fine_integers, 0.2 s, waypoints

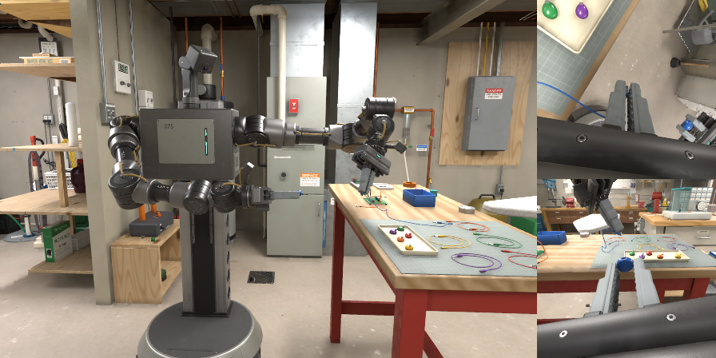R 429 404 948, 3 100 4, 97 -4 22, 19. L 412 602 964, 51 -32 -80, 32 -79 52, 5. Camera 1358 374 1144, -99 -5 -16, -5 100 0
42885,40377,94808,-10907,-13250,-14235,1863,41243,60194,96367,25389,6311,6008,483

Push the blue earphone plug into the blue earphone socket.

41857,40365,93610,-10502,-13990,-14601,0,40640,55026,97263,24075,9538,3558,17
